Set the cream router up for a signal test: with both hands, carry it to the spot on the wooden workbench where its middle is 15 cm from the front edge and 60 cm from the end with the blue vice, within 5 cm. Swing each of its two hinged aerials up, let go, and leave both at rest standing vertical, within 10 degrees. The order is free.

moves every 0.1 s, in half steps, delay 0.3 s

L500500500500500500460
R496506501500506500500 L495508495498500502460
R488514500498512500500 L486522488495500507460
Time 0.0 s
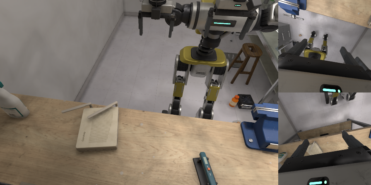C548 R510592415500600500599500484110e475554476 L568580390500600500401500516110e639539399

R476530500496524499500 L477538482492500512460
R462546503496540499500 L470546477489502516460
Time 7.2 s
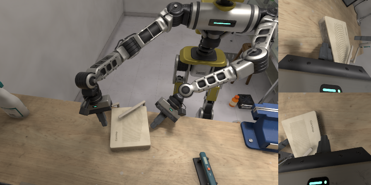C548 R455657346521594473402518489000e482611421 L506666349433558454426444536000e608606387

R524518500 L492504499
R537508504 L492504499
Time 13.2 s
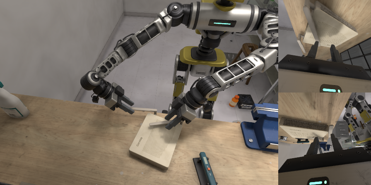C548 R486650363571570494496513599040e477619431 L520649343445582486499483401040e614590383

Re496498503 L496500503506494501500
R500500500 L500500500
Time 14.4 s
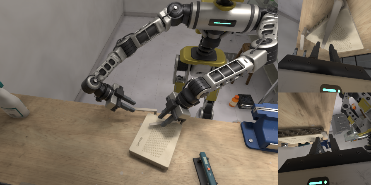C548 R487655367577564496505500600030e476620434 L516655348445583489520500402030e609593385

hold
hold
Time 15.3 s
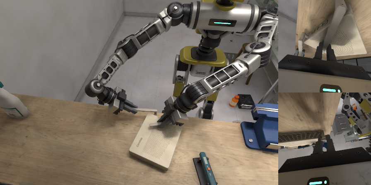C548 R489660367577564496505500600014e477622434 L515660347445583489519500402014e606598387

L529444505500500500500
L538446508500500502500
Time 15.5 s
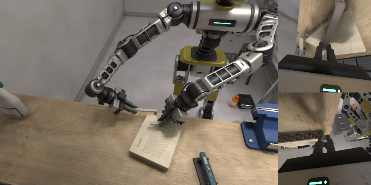C548 R489660367577564496505500600014e477622434 L515656347445583489520500402014e607596386

L546450508498500511500e571446475
L550458508494500523500e591450476
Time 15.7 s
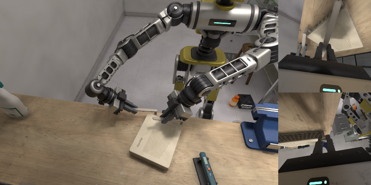C548 R489660367577564496505500600014e477622434 L518650348445583489520500402014e611591384

L552468507489500544500e612468476
R500500500 L552478507488500559500
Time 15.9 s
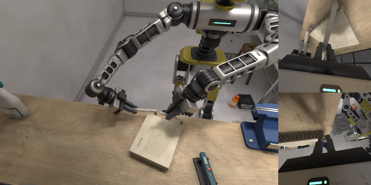C548 R489660367577564496504500600014e477622434 L522644349444582488520500402014e617586382

R502490502 L547488512490502559500
R502480502 L541498511491502550500e528464507
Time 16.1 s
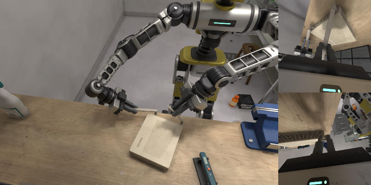C548 R489660367577564496504500600014e477622434 L527640350434574486520499402014e626580379

R506466499500500510500 L532502509492502538500e520494501
R514450498500500524500 L525506502494500523500e525524492
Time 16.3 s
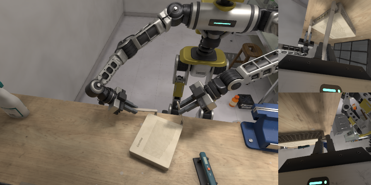C548 R490660367577564496505500600014e477622434 L533637351418555483520500402014e639577377

R522444498502500544500 L514508502496500513500
R528448499503500562500
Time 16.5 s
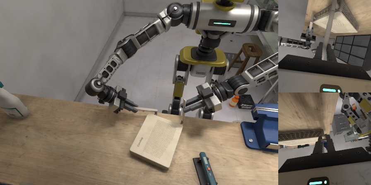C548 R490657367576565497505500600014e477622435 L537637352410539482520500402014e642573378

R536454498504500572500 L500506500
R544458496503500577500e504458465
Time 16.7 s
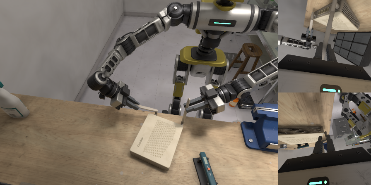C548 R492651367567574497504500600014e475620437 L539637352407532481520500402014e645575378

R550468495503500575500e512446451
R552478497504500572500e524444439
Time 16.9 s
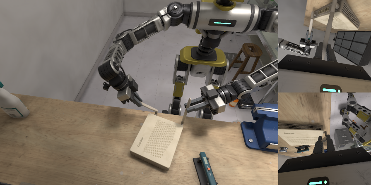C548 R495646367545589498505500600014e473616438 L539637352407530481520500402014e646576377

R550490497503500566500e535446433
R546500496502500560500e543452434
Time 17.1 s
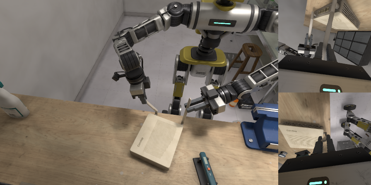C548 R500641366517599499505500600014e473611434 L540637352407530481520500402013e646576377

R540506497503500554500e550460437 L504506501499500504500
R538508497503500550500e556456439 L511508502498500514500e527544491
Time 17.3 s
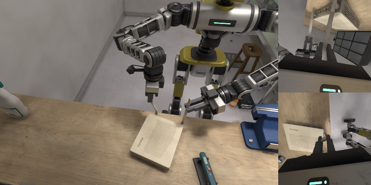C548 R506639366490599500505500600014e475605428 L540637352407531481520500402014e646576377

R528508497503500538500e545462456 L513508502498500514500e535550492
R512504498501500516500e523482480
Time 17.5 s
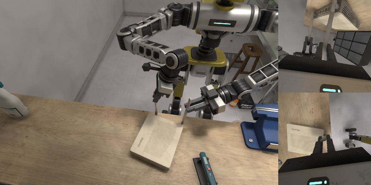C548 R510639366468595501505500600014e480599420 L540637352407530481520500402013e646576377

hold
hold
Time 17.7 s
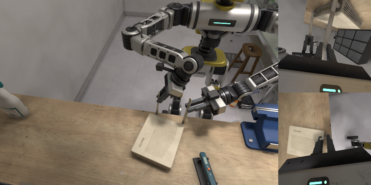C548 R514639366451587502505500600014e486595414 L541637353405524481520500402014e649580376

hold
R502502500500500500518 L500504500500500500518
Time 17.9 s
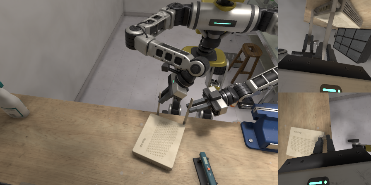C548 R515640366447585502505500600014e489592411 L542637353404522481520500402014e651583376

hold
hold
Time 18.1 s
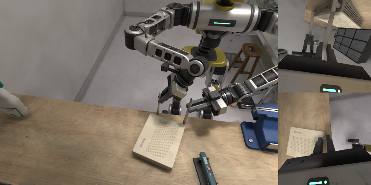C548 R515640366448585502505500600014e489592411 L541637353404522481520500402013e651583376

hold
R500500500500500500518 L500500500500500500518
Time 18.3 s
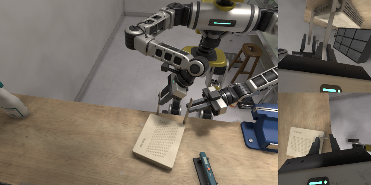C548 R515640366448585502505500600032e489592411 L541638353404522481520500402028e651583376

R492492499 L508496501e512506500
R480478501e490472512 L521492504e537508502
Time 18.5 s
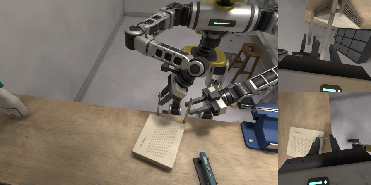C548 R515640366447585502505500600032e489592411 L541638353404522481520500402031e651583376

R464460502e481446522 L542486509e560512506
R449444501e477430532 L561480512e579508513
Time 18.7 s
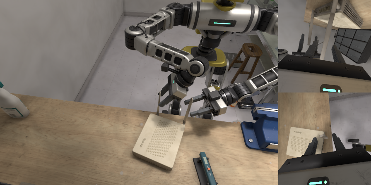C548 R515640365447585502505500600050e489592411 L542638353404522481520500402049e651583376

R441436502e478428538 L571476514
R440436502e483428542 L574474516
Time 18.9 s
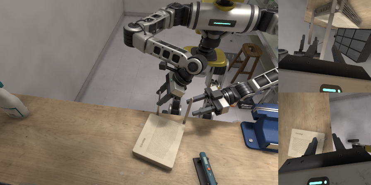C548 R512637366447585502505500600050e488590412 L545637353405523481520500402049e655584376

R447444501e490440536 L563478513
R460458501e495456527 L546484510
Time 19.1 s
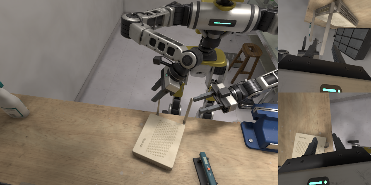C548 R506630366447585502505500600050e485582416 L552634355405522480520500402049e663585377

R476476500e499472516 L525492506
Re499490506 L509498503
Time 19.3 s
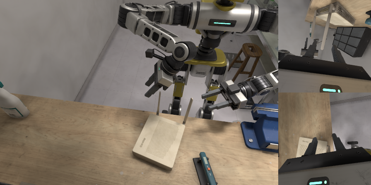C548 R499623366448585502505500600050e483574420 L560631356405522480520500402049e672584380

R498498500
hold
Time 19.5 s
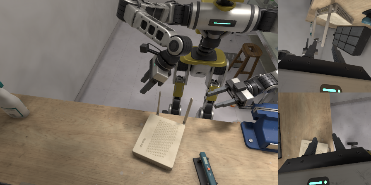C548 R496619366448585502505500600050e483569423 L565630357405522480520500402049e678583383

R500500500
hold
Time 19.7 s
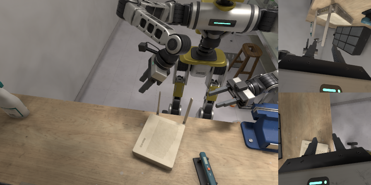C548 R495619366448585502505500600050e483568424 L565630357405522481520500402049e679583383

L500500500
hold
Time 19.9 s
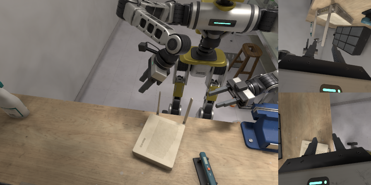C548 R495618366448585502505500600050e483568424 L565630357404522481520500402049e679583383

hold
hold
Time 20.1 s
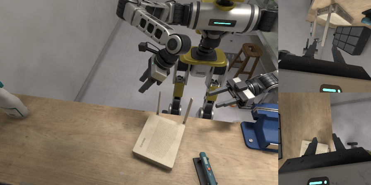C548 R495618366448585502505500600050e483568424 L565630357404522481520500402049e679583383

hold
hold
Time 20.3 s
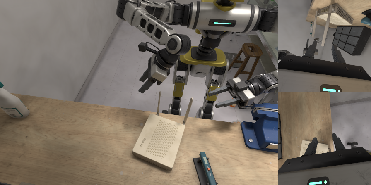C548 R495618366448585502505500600050e483568424 L565630358404522481520500402049e679583383

done
